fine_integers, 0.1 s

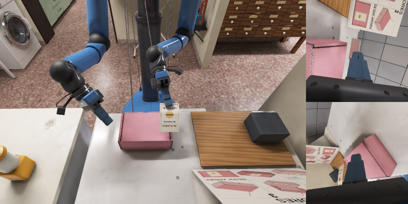R 644 -151 167, 38 55 -74, -43 -61 -67, 0. L 571 78 172, 88 22 -43, 44 1 90, 0. Base. Camera 972 16 673, -63 0 -77, 1 100 -1
64385,-15085,16686,-23126,7305,-2736,0,57108,7849,17194,14598,16880,11582,14,0,0,0

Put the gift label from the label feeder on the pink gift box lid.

64372,-15067,16699,-23126,7332,-2752,25,57465,2547,17113,14159,16719,11972,0,0,-3,0
